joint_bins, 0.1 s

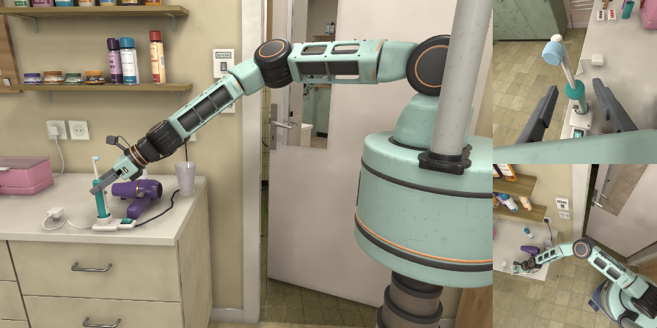R joints 0 86 53 68 24 -8 90, 741 452 124, 51 66 -54, 79 -61 0, 54. Torso joints 207. Camera -81 841 456, 58 -75 -31, -79 -61 0

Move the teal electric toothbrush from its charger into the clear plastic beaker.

127 128 128 127 128 129 128 174 128
